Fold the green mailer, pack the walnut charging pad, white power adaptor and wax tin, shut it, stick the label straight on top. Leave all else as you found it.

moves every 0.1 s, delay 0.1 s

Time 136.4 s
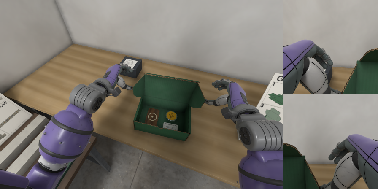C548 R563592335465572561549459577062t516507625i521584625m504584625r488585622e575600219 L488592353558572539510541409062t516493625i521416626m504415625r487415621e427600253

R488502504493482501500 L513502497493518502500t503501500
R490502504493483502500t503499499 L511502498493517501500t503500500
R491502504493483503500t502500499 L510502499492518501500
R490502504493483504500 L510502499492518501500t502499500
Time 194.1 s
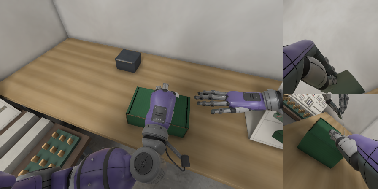C548 R571604319474596514409471530028t556604574i526641600m504653602r482645597e608569236 L520579321523547585492588454000t515461624i521451625m504449625r488455621e435600258

R475506507 L498517493499498497500
R475506507 L499516493499499497500
R475507507 L499516493e496500495
R476506507 L499516494e495499497
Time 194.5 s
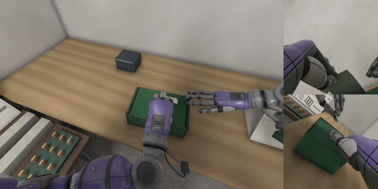C548 R560606321474596514409471530028t556604574i526641600m504653602r482645597e605572239 L520586318523547585497588452000t515461624i521451625m504449625r488455621e434601254

R476507507 L498517494
R478508506 L498517493
R481511504 L498516494
R486513504 L499516496
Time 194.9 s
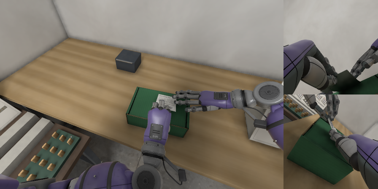C548 R550610324474596514409471530028t556604574i526641600m504653602r482645597e601575242 L519593315523547585497588452000t515461624i521451625m504449625r488455621e432601252

R492516502 L499510498
R497516500 L500503499
R500516500i500502498
R501517500i501500499
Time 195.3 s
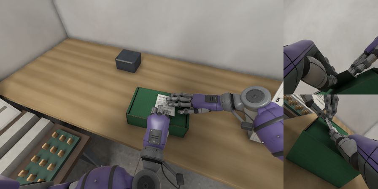C548 R547616325473595514409470530030t556604574i526644596m504654600r482645597e598578243 L519597315523547585497588453000t515461624i521451625m504449625r488454621e432601251

R500514499i501497503r500499501
Ri501496504m499497503r500499502
R500509499i501495505
Ri501495505m500495507r500498503
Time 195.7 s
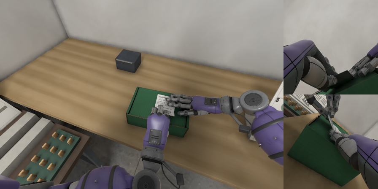C548 R547618325470594516410466529033t556604574i526647592m505657597r482647594e597579242 L519597315523547585497588452000t515461624i521451625m504449625r488454621e432601251

Ri501494506m499494508 Lt504486496i499506498m500503499r500502499
Ri501494506 Lt501495499i500502500m500501500r500501500
Ri501493506m499493508r499497503 Lt500501500i500499500m500499500r500499500
Rr499497504 Li500499500r500498500
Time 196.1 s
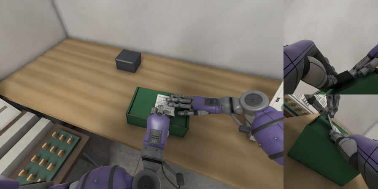C548 R547618325469594516411466529033t556604574i526647593m504656598r482647595e597579242 L519597315523547585497588452000t515461625i521450625m504448626r487454621e432601251

Ri502495503r500496505 Lt500502499i500498500m500498499r500498500
Ri502493506m499492509r500496505 Lt500502500i500497501m500497500r500497500
Ri502495506m499491510r500496504 Lt500505499i500493500m500493500r500493500
Ri502495507m499491511 Lt500507500i500488501m500492501r500487501
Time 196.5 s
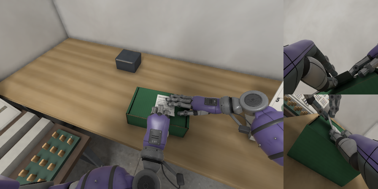C548 R547618325470594516411466529032t556604574i527645592m504656598r482647595e597579242 L519597315523547585497588452004t515465625i521447626m504446625r488451621e432601251

Rm499490511r500496505 Lt501506499i500491499m500494500r500489500
Ri501494507r500494506 Lt501504500i500496500
Ri501494508m499489512r500493507 Lr500498500
Ri501494508r500494506 L499500498t501500500
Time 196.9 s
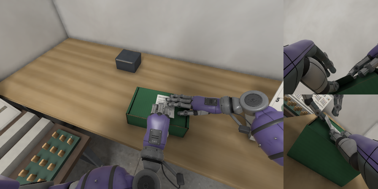C548 R547617325469594516411466529032t556604574i527645593m505656599r482646596e597579242 L519597315523547585497588453020t514473624i521438626m504439625r488439621e432601251

Ri501494507m499489512r500494506 L499500497
Rr500494507 L499499496t501497499
Ri501493507r500494507 L499498495
Rr500493507 L498498491t501496499
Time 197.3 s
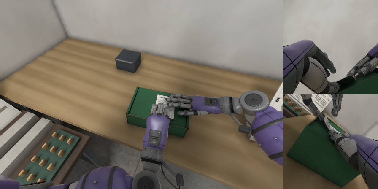C548 R547617325469594516411465529031t556604574i527645595m505655600r482645597e597579242 L519597314523547585497588453021t515474625i521439626m504438625r488438622e431601250

Rm498489511r500494506 L497498488500500500500t500495499
Ri499495506r499494506 L497498486t500494499
Ri498495506m496488512r499494507 L497499487
Ri498494507m496488512 L498500495t499498500
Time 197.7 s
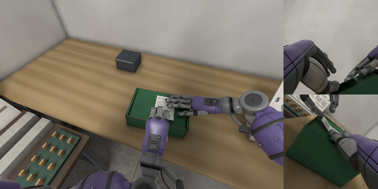C548 R547617325469594517410465528030t556604574i529644595m506655600r482644598e597579242 L518596309523546586497588453016t516470624i521439626m504438625r488438622e430601248

Ri497493508m496487512r500494506
Rm496487513 Lt499499501
Rm495487513r500495505
Ri497493507
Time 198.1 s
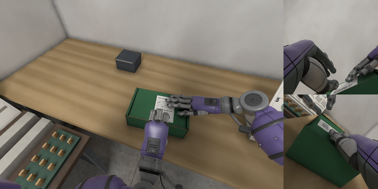C548 R547617325469594517410465527030t556604574i528644596m505654601r482644598e597579242 L517596308523547585497588453014t515468625i521439626m504438625r488438622e430601247

hold
Ri497493508 L501501502
Rr501496505 L501502503
Ri497493508m495486513
Ri497493507r501496504
